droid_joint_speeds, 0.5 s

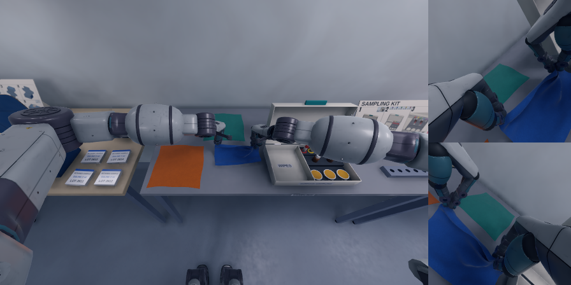R joints 82 61 -96 118 36 -52 63, 621 -220 73, 1 1 -100, 98 22 1, 0, tips 21 46 153, 31 61 154, 6 60 154. L joints 85 35 -97 112 34 -65 73, 635 -22 83, 2 -1 -100, -95 30 -2, 0, tips 20 -52 153, 30 -62 155, 5 -60 154. Torso joints 547. Base. Head 0 50. Camera 134 0 672, 64 0 -77, 0 -100 0

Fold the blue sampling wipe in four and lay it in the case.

[0.14, 0.11, -0.01, 0.23, 0.07, -0.14, 0.02, 1.00, 0.000, 0.000, 0.000, 0.000, 0.000, 0.000, 0.000, 0.000, 0.000, 0.13, 0.06, 0.03, 0.25, 0.11, -0.18, 0.07, 1.00, 0.000, 0.000, 0.000, 0.000, 0.000, 0.000, 0.000, 0.000, 0.000, -0.001, 0.000, 0.000, 0.000, 0.00, 0.00]
